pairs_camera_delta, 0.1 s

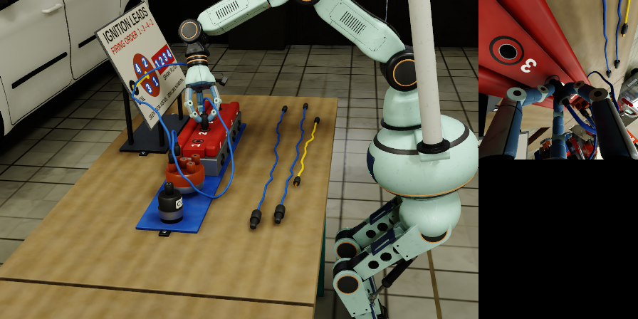R -101 -119 1822, 12 98 -13, 13 -14 -98, 18, tips 0 -15 144, 16 10 146, -15 9 146. Base. Camera 770, -3 -91 -42

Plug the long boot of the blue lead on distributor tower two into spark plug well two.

position x=+0 y=+11 z=+4 rotation rx=+0.0 ry=+0.2 rz=-0.2 grip=+2 thumb thumb_x=+0 thumb_y=+25 thumb_z=-16 index index_x=-35 index_y=-21 index_z=-28 middle middle_x=+34 middle_y=-20 middle_z=-29 | base forward=+0 left=+0 turn_left=+0.0
